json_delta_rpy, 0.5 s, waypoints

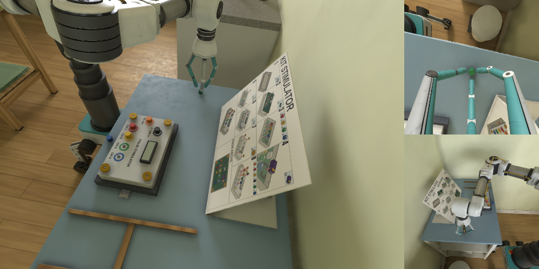R 560 -87 34, 0 0 -100, 95 -31 0, 28, tips 0 -21 199, 18 10 199, -18 10 199. Base. Camera 627 -747 557, -4 62 -78, 98 16 8

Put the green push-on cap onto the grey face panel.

{"arm": {"position": {"x": 0.0, "y": 0.0, "z": -18.0}, "rotation": {"roll": -0.1, "pitch": 0.1, "yaw": 2.1}, "thumb": {"thumb_x": 0.0, "thumb_y": 0.5, "thumb_z": -0.2}, "index": {"index_x": 0.1, "index_y": 0.0, "index_z": -0.1}, "middle": {"middle_x": 0.5, "middle_y": -0.6, "middle_z": -0.2}}}
